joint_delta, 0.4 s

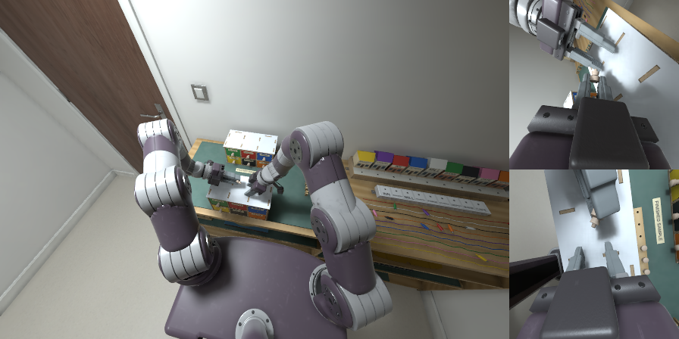R joints -30 48 1 111 -98 -26 43, 392 120 176, -1 51 -86, 100 0 -1, 40. L joints 31 44 30 92 -116 -72 -62, 415 183 207, 17 -90 -40, -30 34 -89, 16. Torso joints 832. Base. Camera 12 16 869, 58 12 -81, 20 -98 0

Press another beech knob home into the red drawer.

R495503522485517511482501 L594517493634523508689484 T499 B500500500
